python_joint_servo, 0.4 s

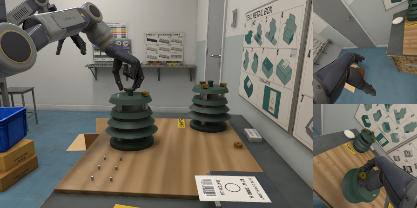R joints 47 15 -76 101 -17 -85 58, 462 -160 189, -1 0 -100, 88 -47 -1, 25, tips 15 27 124, 24 67 126, 7 66 125, -10 43 56, -22 42 51. L joints 18 9 0 119 11 -92 -14, 435 273 289, 0 0 -100, -100 0 0, 96, tips 15 12 123, 21 -106 124, 4 -106 125, -13 -107 122, -28 -104 102. Torso joints 759. Base. Camera 67 -813 321, 60 76 -25, 79 -62 0
right.servo_j([0.815, 0.262, -1.325, 1.755, -0.289, -1.484, 1.012])
right.gripper.move(0.025)
right.move_thumb(0.015, 0.027, 0.124)
right.move_index(0.024, 0.067, 0.126)
right.move_middle(0.007, 0.066, 0.125)
right.move_ring(-0.010, 0.043, 0.056)
right.move_little(-0.022, 0.042, 0.051)
left.servo_j([0.310, 0.152, 0.008, 2.069, 0.189, -1.600, -0.252])
left.gripper.move(0.096)
left.move_thumb(0.015, 0.012, 0.123)
left.move_index(0.021, -0.106, 0.124)
left.move_middle(0.004, -0.106, 0.125)
left.move_ring(-0.013, -0.107, 0.122)
left.move_little(-0.028, -0.104, 0.102)
torso.move(0.759)
base.move(0.000, 0.000, 0.000)

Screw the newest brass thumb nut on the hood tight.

right.servo_j([1.288, 0.328, -1.568, 1.807, 0.263, -1.156, 0.122])
right.gripper.move(0.028)
right.move_thumb(0.015, 0.025, 0.124)
right.move_index(0.024, 0.069, 0.125)
right.move_middle(0.006, 0.068, 0.125)
right.move_ring(-0.010, 0.041, 0.062)
right.move_little(-0.022, 0.040, 0.055)
left.servo_j([0.308, 0.154, 0.006, 2.067, 0.185, -1.599, -0.250])
